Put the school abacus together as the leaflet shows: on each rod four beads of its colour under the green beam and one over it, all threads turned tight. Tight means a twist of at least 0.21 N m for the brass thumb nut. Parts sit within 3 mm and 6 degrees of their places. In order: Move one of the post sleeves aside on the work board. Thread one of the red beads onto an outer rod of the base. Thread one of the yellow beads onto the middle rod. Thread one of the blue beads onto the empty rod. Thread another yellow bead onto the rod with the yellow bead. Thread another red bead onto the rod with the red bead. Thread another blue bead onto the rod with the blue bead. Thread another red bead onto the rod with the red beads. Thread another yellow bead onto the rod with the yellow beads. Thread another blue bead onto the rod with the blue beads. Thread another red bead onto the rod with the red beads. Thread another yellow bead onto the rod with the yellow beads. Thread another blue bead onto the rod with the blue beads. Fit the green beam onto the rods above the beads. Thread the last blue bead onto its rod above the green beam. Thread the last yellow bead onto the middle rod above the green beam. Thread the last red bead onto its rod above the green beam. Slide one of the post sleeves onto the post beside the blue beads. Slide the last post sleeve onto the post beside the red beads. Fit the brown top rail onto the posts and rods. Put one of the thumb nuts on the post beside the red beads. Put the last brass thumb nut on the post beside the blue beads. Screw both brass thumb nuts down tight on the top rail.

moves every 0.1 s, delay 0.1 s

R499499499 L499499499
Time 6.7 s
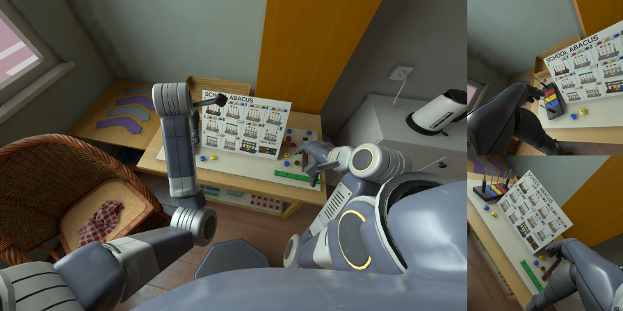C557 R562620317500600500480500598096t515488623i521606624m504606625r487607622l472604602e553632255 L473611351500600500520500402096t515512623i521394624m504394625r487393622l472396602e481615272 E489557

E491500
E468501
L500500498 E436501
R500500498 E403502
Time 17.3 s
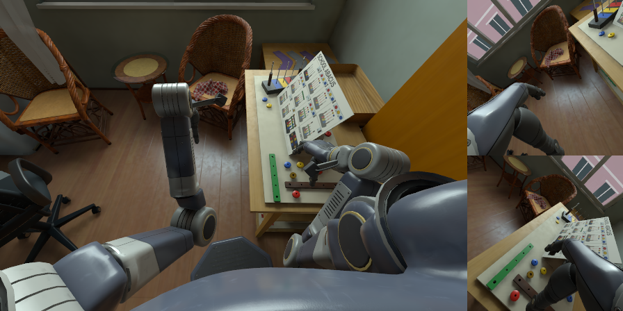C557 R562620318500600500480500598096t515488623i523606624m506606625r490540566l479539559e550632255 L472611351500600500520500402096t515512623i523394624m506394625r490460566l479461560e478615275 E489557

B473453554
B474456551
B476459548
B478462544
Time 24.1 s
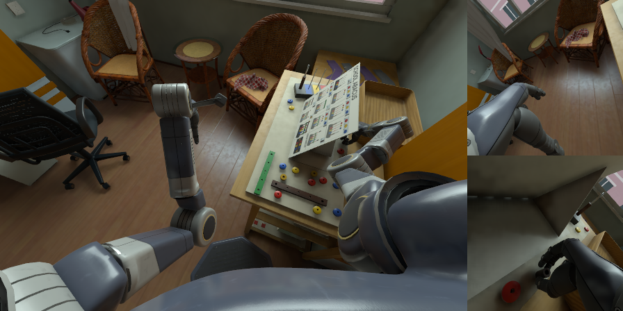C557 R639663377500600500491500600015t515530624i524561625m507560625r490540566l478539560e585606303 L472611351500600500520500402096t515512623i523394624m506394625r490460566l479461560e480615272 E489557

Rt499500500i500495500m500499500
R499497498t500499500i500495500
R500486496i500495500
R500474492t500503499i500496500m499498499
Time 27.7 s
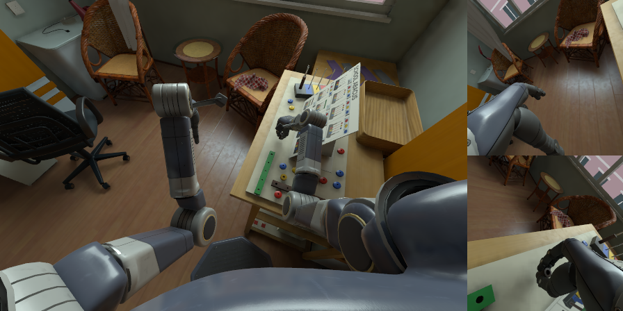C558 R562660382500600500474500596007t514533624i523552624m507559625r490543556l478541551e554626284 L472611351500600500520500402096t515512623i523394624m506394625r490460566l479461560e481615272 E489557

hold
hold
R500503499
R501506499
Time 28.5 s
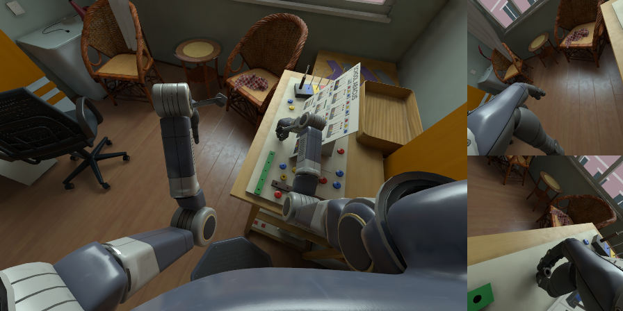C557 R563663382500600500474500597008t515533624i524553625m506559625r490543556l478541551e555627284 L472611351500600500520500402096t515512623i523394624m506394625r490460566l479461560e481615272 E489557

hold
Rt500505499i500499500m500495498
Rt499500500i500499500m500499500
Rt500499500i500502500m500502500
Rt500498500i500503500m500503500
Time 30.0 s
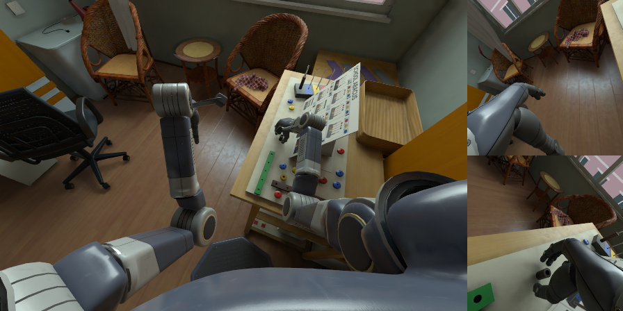C557 R563663382500600500474500597042t515518624i524575626m506575626r490540563l478539557e555627284 L472611351500600500520500402096t515512623i523394624m506394625r490460566l479461560e481615272 E489557

Rr500500502l501500502
Rr500500502
R499493499
R499481499
R498473494
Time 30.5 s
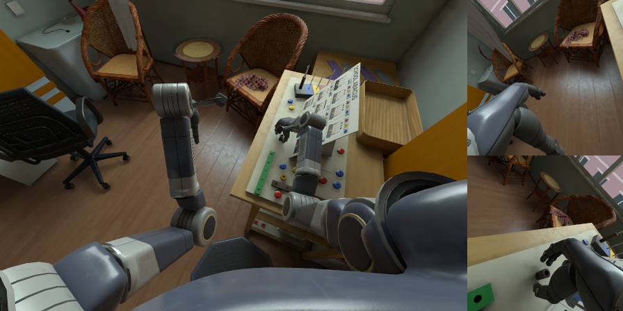C557 R562661382500600500474500597042t515518624i524575626m506575626r490540566l479539559e555627284 L472611351500600500520500402096t515512623i523394624m506394625r490460566l479461560e481615272 E489557

R495473486
R492481473500501500500
R490489459500502500500
R491495450
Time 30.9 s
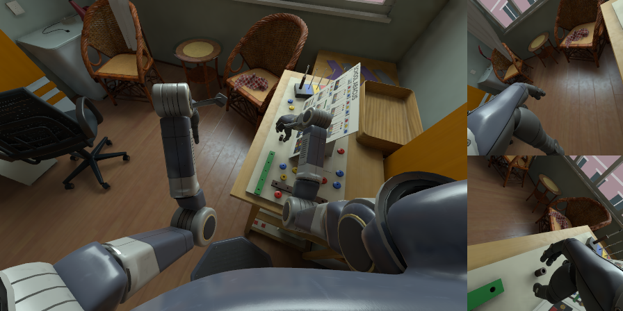C558 R561652376500600501475499597042t515518624i524575626m506575626r490540566l479539559e554628281 L472611351500600500520500402096t515512623i523394624m506394625r490460566l479461560e481615272 E489557

R496497447499501500500
R503497446499502500500
R509497447500503500500
R516498449499504500500
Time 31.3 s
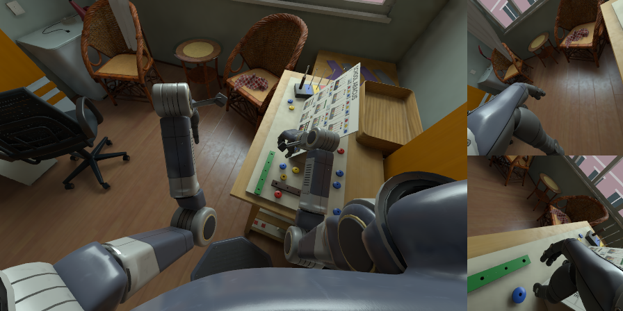C557 R560650351500600501478499598042t515518624i524575626m506575626r490540566l479539559e553632261 L472611351500600500520500402096t515512623i523394624m506394625r490460566l479461560e481615272 E489557

R522499451499503500500
R527499454500503500500
R532499457500503500500
R537500463499503500500
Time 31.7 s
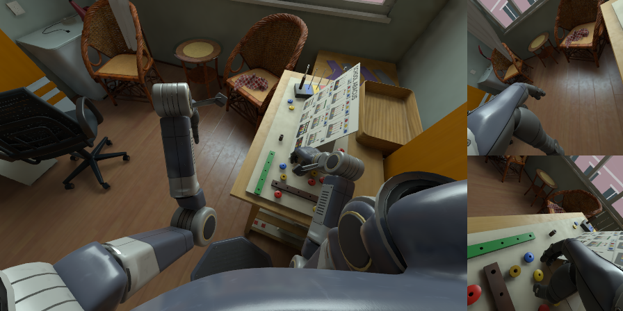C557 R570649331500600501483499599042t515518624i524575626m506575626r490540566l479539559e551631242 L472611351500600500520500402096t515512623i523394624m506394625r490460566l479461560e481615273 E489557

R543501471499503500500
R548502482499504500500
R551503492500504500500
R551503501500503500500
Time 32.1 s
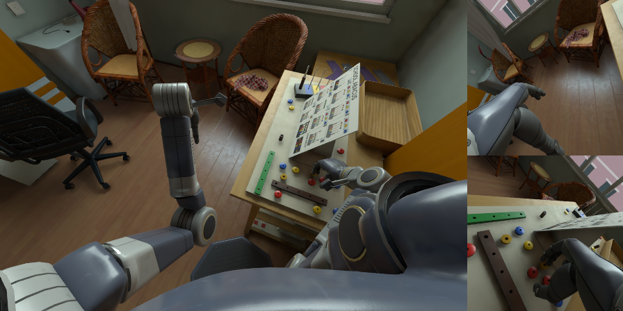C557 R590650320500600500488500599042t515518624i524575626m506575626r490540566l479539559e548631243 L472611351500600500520500402096t515512623i523394624m506394625r490460566l479461560e481615273 E489557

R550503509500503500500
R548504516499503500500
R545504521499503499500
R539504525500503499500
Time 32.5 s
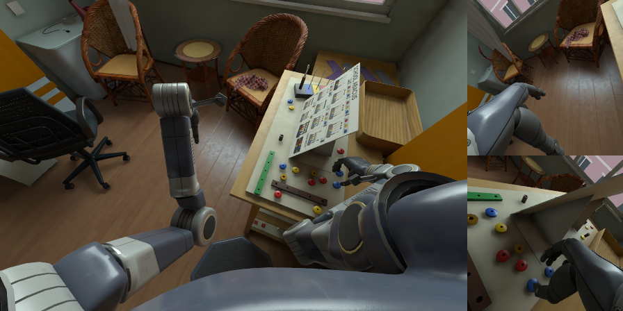C557 R612652325499600500492500600042t515518624i524575626m506575626r490540566l479539559e554632265 L472611351500600500520500402096t515512623i523394624m506394625r490460566l479461560e480615273 E489557

R532504527
R524503531500502499500
R517503534
R512503537
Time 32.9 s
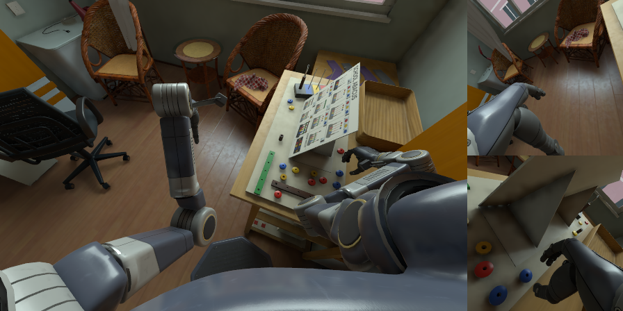C557 R625654338499600500496500600042t515518624i524575626m506575626r490540566l479539559e564627281 L472611351500600500520500402096t515512623i523394624m506394625r490460566l479461560e480615272 E489557

R510504538501501499500
R508504536501502499500
R506504533
R504506528500502499500
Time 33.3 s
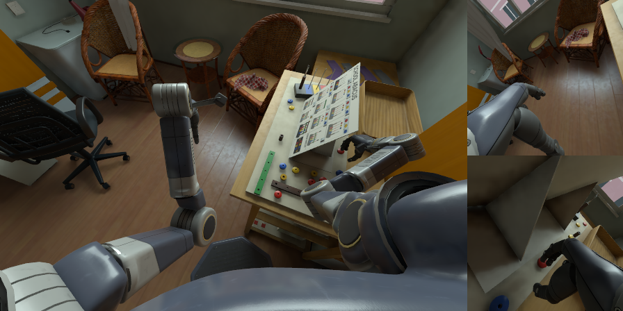C557 R629657355500600500497500600042t515518624i524575626m506575626r490540566l479539559e569622290 L472611351500600500520500402096t515512623i523394624m506394625r490460566l479461560e480615272 E489557

R503509521
R501508513501501500500
R500503505501501500500
hold
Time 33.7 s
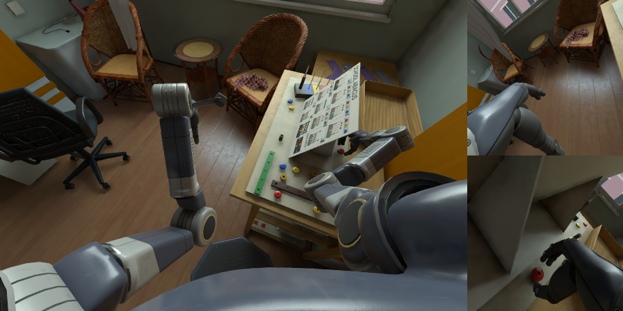C557 R631660363500600500499500600042t515518624i524575626m506575626r490540566l479539559e572619295 L472611351500600500520500402096t515512623i523394624m506394625r490460566l479461560e480615272 E489557

hold
hold
R499503498500503500500
R499507497500506500500
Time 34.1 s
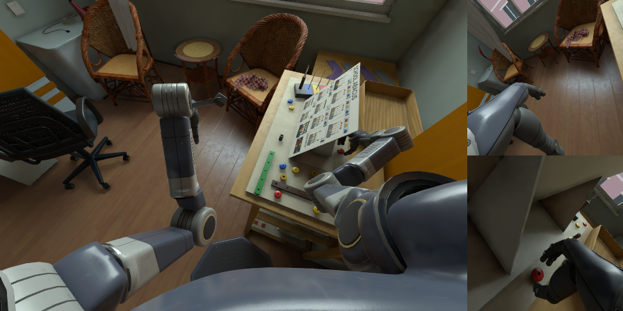C557 R631660363500600500500500600042t515518624i524575626m506575626r490540566l479539559e571619295 L472611351500600500520500402096t515512623i523394624m506394625r490460566l479461560e480615272 E489557

R499510497
R498511498
R499509499
R499505499
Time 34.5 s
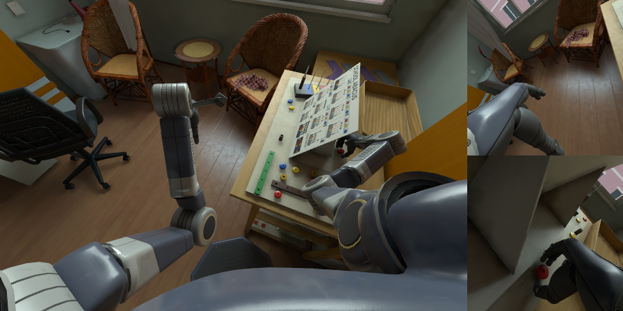C557 R630665363500600500505500600042t515518624i524575626m506575626r490540566l479539559e570620293 L472611351500600500520500402096t515512623i523394624m506394625r490460566l479461560e480615272 E489557

hold
hold
R499500499t500508500i500490500m500491500 Lt500492501i500511501m500508500
R499499499t500512500i500488500m500488500 Lt500488501i500515501m500512500
Rt500511500i500493499 Lt500488501i501513500m500512500
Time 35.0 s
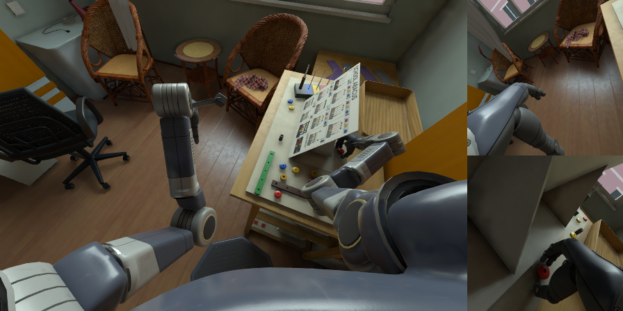C557 R631666363500600500505500600039t515519624i524574626m506573626r490540566l479539559e570620293 L472611351500600500520500402096t515510624i523398625m506396625r490460566l479461560e480615272 E489557

Rt500503500i500493499 Lt500488500i501511500m500512500
Rt500502499i499497499m500497498 Lt500487500i500512500m500512500
Rt500508498i499494499m500494498r500500498l500501498 Lt500488500i500511500m500512500
Rt501515496i499493498m500493497r500500497l501500497 Lt500490500i500505500m500510500
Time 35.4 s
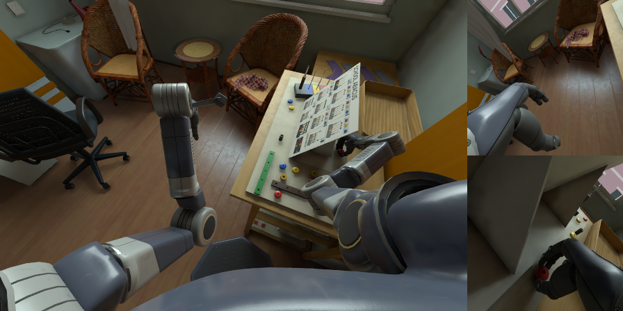C557 R631666363500600500505500600024t515526625i524565626m506566626r490540566l479539559e570620293 L472611351500600500520500402065t515494624i524416625m506412625r490460566l479461560e480615272 E489557

Rt501516496m500493497l501500497 L499500498500501500500t500496500i500503500m500505500
R500499499t501514497r500500497l501500497 L495502497500505500500t500497500m500503500
R500497498t501511497i499495499m500494498r500500497 L490504495500509500500t500499500i500502500
R502487495500499499500l500500498 L486506493500513500500t500493499i500505499m500504499r500500498l500500498
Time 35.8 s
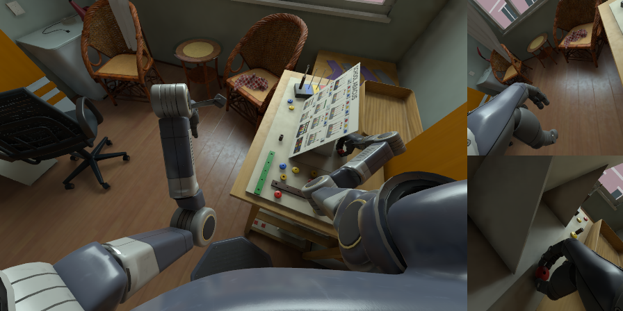C557 R630666363500600500505500600022t515527624i524563625m506565625r490540563l479539556e570620293 L472611351500600500518500402049t515485624i524422625m506421625r490460566l479461560e480616272 E489557

R503476490501497499500r500500497l500500498 L484507492500517500500t500498500i500501500m500501500r500501500l500501500
R501472481501496500500l500500498 L483507491501518499500t500501500i500499500
R497476470500495500500 L482508491501517499500t500503500r500500501l500500501
R490484459500495500500t501513497m499493498r500501498l500501498 L482507491500517500500
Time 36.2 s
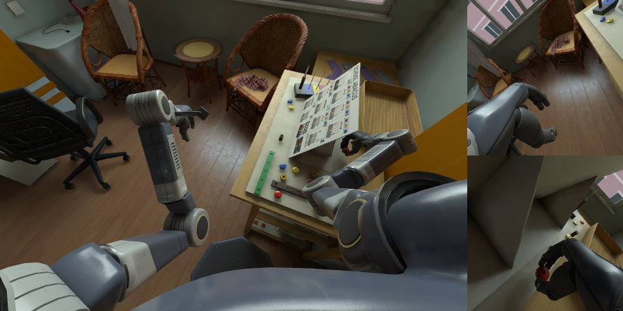C557 R631659360501600501502499600022t515527624i524564626m506565625r490540559l479539554e570620292 L466614348500600500497500400042t515481624i524425625m506424625r490460565l478461559e474619271 E489557

R484490453500496501500t501514496i499494498m499492497 L482507491500517500500
R477493452500496501500t501516496i499493498m500491497 L482506491500518500500
R472493453499496500500r499501499l500501499 L480506490500518500500
R467492457499496500500 L480507490500517500500
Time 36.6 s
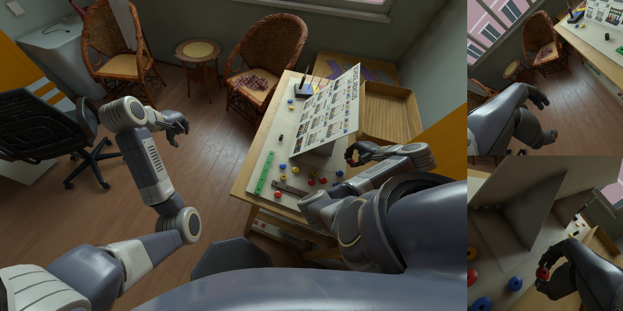C557 R625652340501600501494499600022t515527624i524563625m506565625r490541557l479540552e565626282 L458618344500600500467500406046t515484624i524423625m506423625r490460566l478461560e469620272 E489557

R463492462500495501500r500501499l500501500 L479507490500517500500
R458493467500495501500 L478506490500517500500
R454493473500495501500 L479504490500517500500
R457493481500496501500 L480504490500515500500
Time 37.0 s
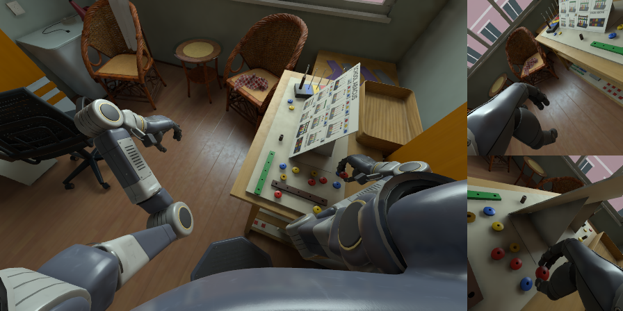C557 R612650325501600501488499599022t515527624i524563625m507565626r490542556l478541551e556632266 L450621341500600500446500416046t515484624i524423625m506423625r490460566l478461560e463620274 E489557

R462494487500497501500 L481502492501513500500e477500504
R463495490500497501500 L481502492500511500500e458506494
R460495493500496501500t501511497i499496499m499493497r499501499 L475504487499510500500e446508485
R457493496500496500500 L468505483499508500500e445505481
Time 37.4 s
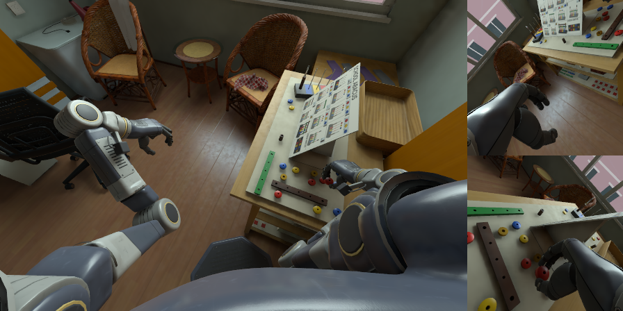C557 R592647317500600501482500598022t515527624i524563625m507565626r490542556l478541551e549632248 L441622337500600501428500431046t515484624i524423625m506423625r490460566l478461560e451621275 E489557

R454493499500495500500 L462503482500507499500e447501479
R452493502500494500500 L458501480500506499500e448496478
R451492507500492501500 L456498479500505500500e450492477
R450492511500490501500 L454497478500505500500e453489477
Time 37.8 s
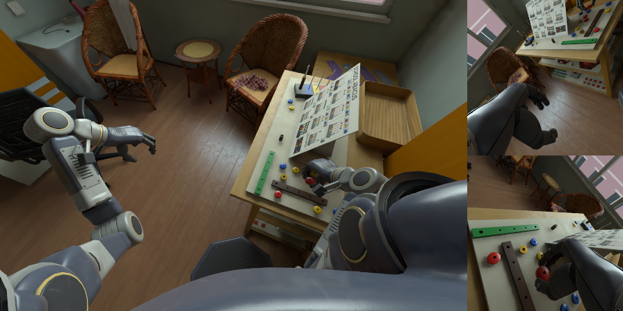C557 R575644316501600500476500597022t515527624i524564625m506565625r489543556l478542551e548629234 L428624331500600500421500439046t515484624i524423625m506423625r490460566l478461560e429621266 E489557

R450492515500489500500 L454496478500505500500e456486477
R451492518500490500500 L454495478500504500500e459483477
R452492520500490501500 L454495478500504500500e463480477
R453493521500490501500 L454495478500505500500e466478478
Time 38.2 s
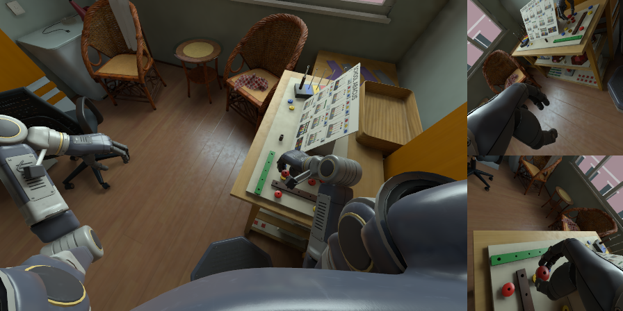C557 R550640323501600500460500592022t515527624i524564625m506565625r489543556l478542551e553630237 L405622321500600500416500446046t515484624i524423625m506423625r490460566l478461560e409616256 E489557

R453492521501490500500 L454495478500505500500e468476480
R453492521501490500500t501512497 L455495479500505500500e469473480
R459493519500491501500t501511497m500494498 L460496481500504500500e473472481
R468494515500493501500 L468496484500503501500e478473483
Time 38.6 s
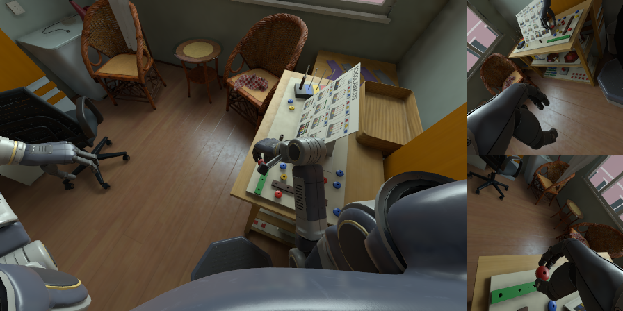C557 R529637333501600500447500585022t515527624i524564625m506565625r489543556l478542551e555632252 L385620311501600500412501453046t515484624i524423625m506423625r490460566l478461560e395605246 E489557

R481496509t501513497i499495499m500493498 L481497489500502501500e486481489
R494498503501498501500t500511498i499496499m500494498 L493498495
hold
R502500499m500493497
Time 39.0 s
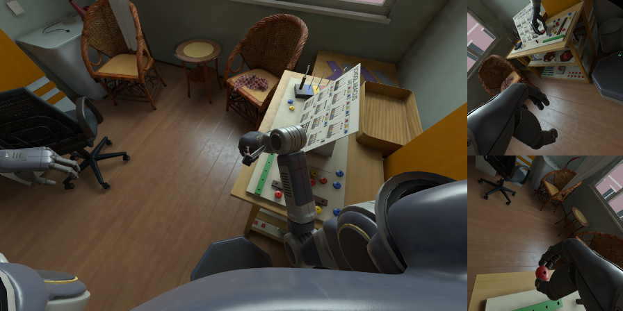C557 R519636337500600500441500580022t515527624i524564626m506565626r489543556l478542551e555632260 L375620307500600500410500455046t515484624i524423625m506423625r490460566l478461560e389597241 E489557

hold
hold
hold
R503500499 L502499499
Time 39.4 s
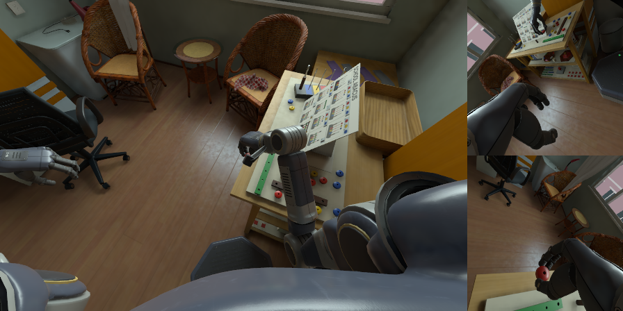C557 R519636337500600501440499580022t515527624i524564626m506565625r489543556l478542551e555632260 L375620307500600500410500455046t515484624i524423625m506423625r490460566l478461560e389597241 E489557

hold
L502498499
hold
R501500500 L501499499
hold
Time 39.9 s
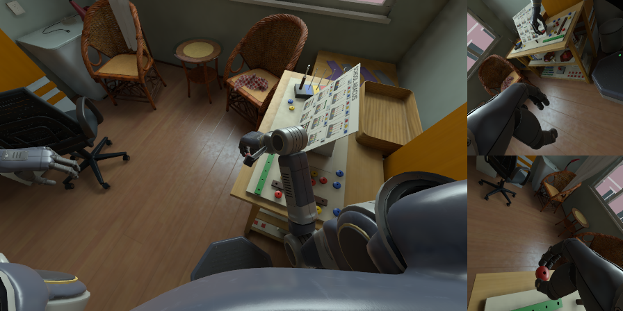C557 R520636337500600501440499580022t515527624i524564626m506565625r489543556l478542551e555632260 L375620307500600500410500455046t515484624i524423625m506423625r490460566l478461560e389598241 E489557

B501502498
B503505494
B505508489
B507511486
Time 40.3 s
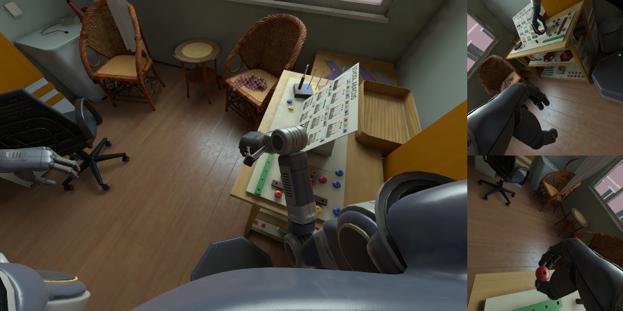C557 R519636338500600501440499580022t515527624i524564626m506565625r489543556l478542551e554632260 L375620307500600500411500455046t515484624i524423625m506423625r490460566l478461560e388598241 E489557

B508515482
B510518478
B512520474
B514523471
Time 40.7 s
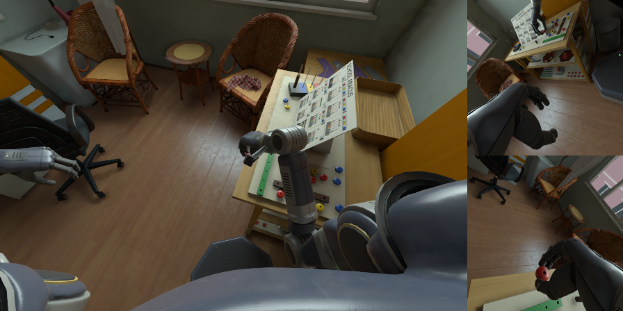C557 R520636338500600501440499580022t515527624i524564626m506565625r489543556l478542551e555632260 L375620307500600500411500455046t515484624i524423625m506423625r490460566l478461560e390598240 E489557

B516526467
B518529463
B520532459
B521534456
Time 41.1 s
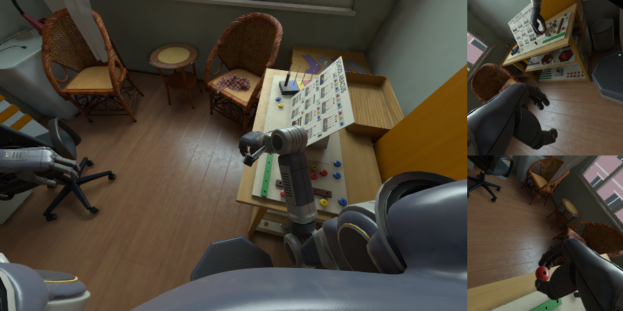C557 R520636338500600501440499580022t515527624i524564626m506565625r489543556l478542551e556632260 L375620307500600500411500455046t515484624i524423625m506423625r490460566l478461560e390598239 E489557

B523537452
B524539449
B526542446
B528544444
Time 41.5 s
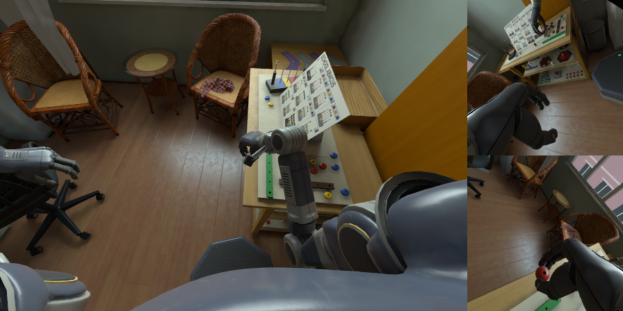C557 R520636338500600501440499580022t515527624i524564626m506565625r489543556l478542551e554632260 L375620307500600500411500455046t515484624i524423625m506423625r490460566l478461560e389598241 E489557

B530546441
B531547438
B532550435
B533552432
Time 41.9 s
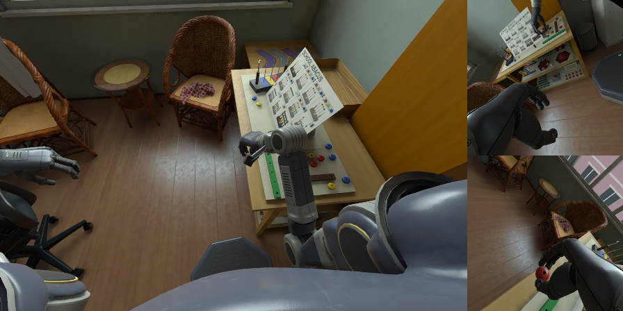C557 R520636338500600501440499580022t515527624i524564626m506565625r489543556l478542551e557632261 L375620307500600500411500455046t515484624i524423625m506423625r490460566l478461560e392598238 E489557

B535553430
B536554428
B537556427
B538558425
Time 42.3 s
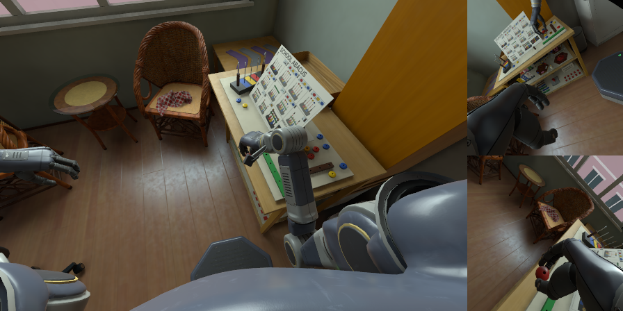C557 R520636338500600501440499580022t515527624i524564626m506565625r489543556l478542551e557632261 L375620307500600500411500455046t515484624i524423625m506423625r490460566l478461560e392598237 E489557

B539559423
Rt501512497m500494498 B540559421
B540560421
B541561420
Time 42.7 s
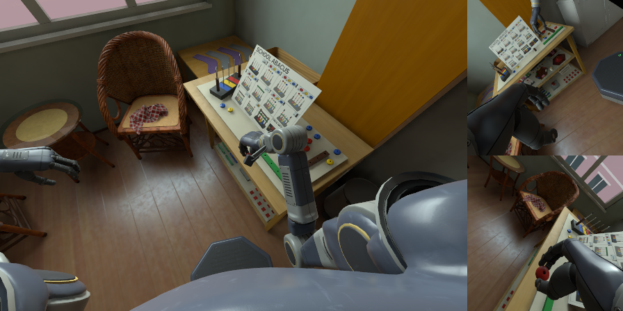C557 R520636338500600501440499580022t515527624i524564626m506565625r489543556l478542551e555632261 L375620307500600500411500455046t515484624i524423625m506423625r490460566l478461560e389598242 E489557

B541562419
B542562418
B542562418
B542563417
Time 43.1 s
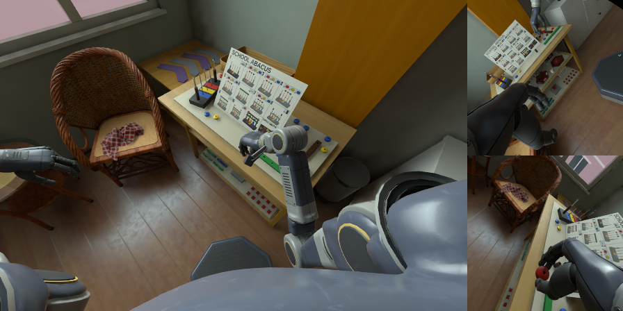C557 R520636338500600501440499580022t515527624i524564626m506565625r489543556l478542551e558632261 L375620307500600500410500455046t515484624i524423625m506423625r490460566l478461560e393598237 E489557

B542563417
B542562418
B541562419
B541562419
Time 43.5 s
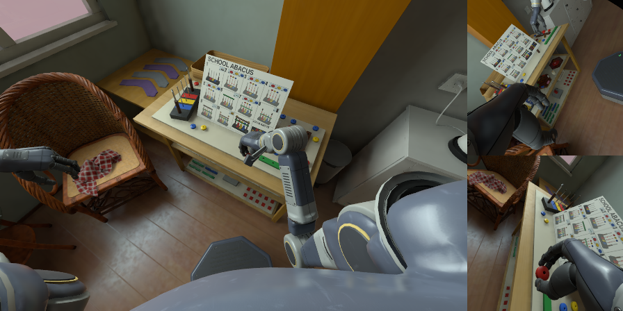C557 R520636338500600501440499580022t515527624i524564626m506565625r489543556l478542551e558632261 L375620307500600500410500455046t515484624i524423625m506423625r490460566l478461560e393598237 E489557

B541561419
B541560420
B540560422
B539559423
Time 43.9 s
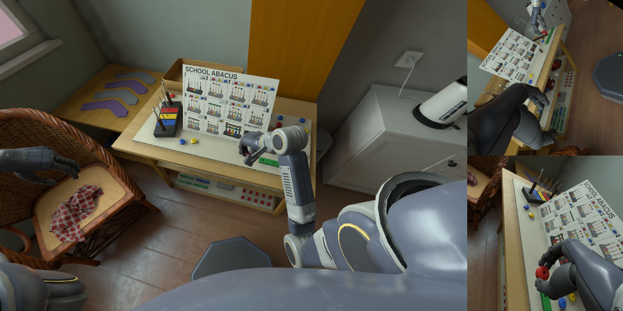C557 R520636338500600501440499580022t515527624i524564626m506565625r489543556l478542551e558632261 L375620307500600500410500455046t515484624i524423625m506423625r490460566l478461560e393598237 E489557

B538557424
B537556426
B536555428
B535554430
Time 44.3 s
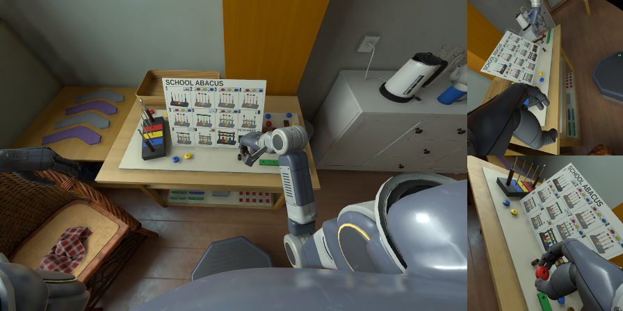C557 R520636338500600501440499580022t515527624i524564626m506565625r489543556l478542551e557632260 L375620307500600500410500455046t515484624i524423625m506423625r490460566l478461560e392598237 E489557

B533552432
B532550435
B531548438
B530546440
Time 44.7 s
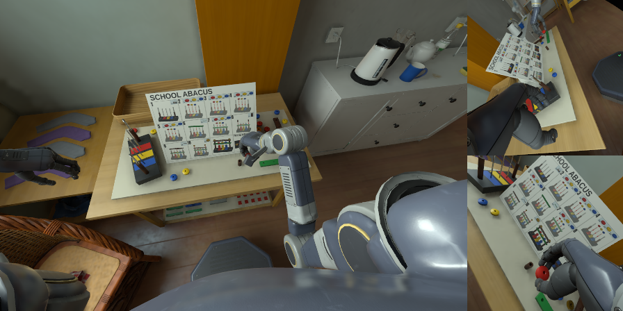C557 R520636338500600501440499580022t515527624i524564626m506565625r489543556l478542551e557632260 L375620307500600500410500455046t515484624i524423625m506423625r490460566l478461560e392598238 E489557

B528544442
B527542445
B525539449
B523537453
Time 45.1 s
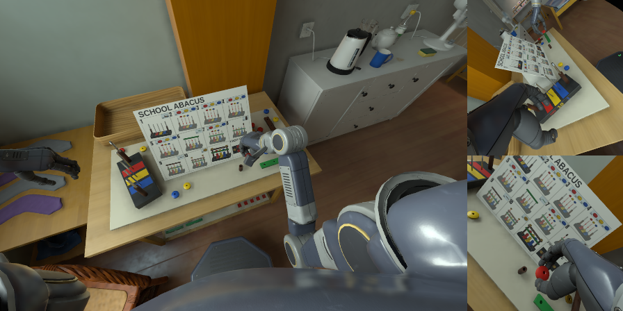C557 R520636338500600501440499580022t515527624i524564626m506565625r489543556l478542551e557632260 L375620307500600500410500455046t515484624i524423625m506423625r490460566l478461560e392598238 E489557

B521535456
B520532459
B518529462
B516527466
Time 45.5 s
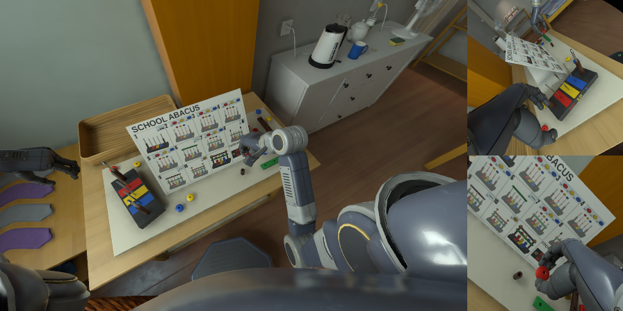C557 R520636337500600501440499580022t515527624i524564626m506565625r489543556l478542551e556632260 L375620307500600500410500455046t515484624i524423625m506423625r490460566l478461560e391598239 E489557

B514524469
B512521473
B511517478
B509514482
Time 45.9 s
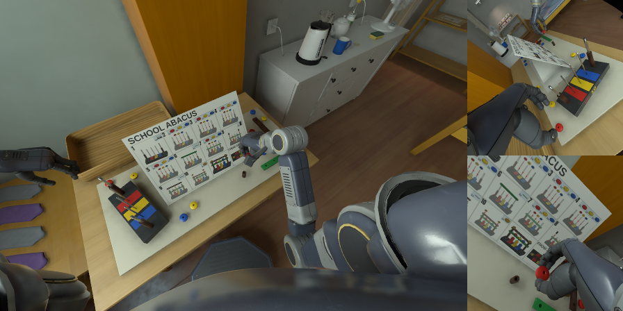C557 R520636337500600501440499580022t515527624i524564626m506565625r489543556l478542551e555632260 L376620307500600500410500455046t515484624i524423625m506423625r490460566l478461560e390598241 E489557

B507512485
B505509489
B503505493
hold
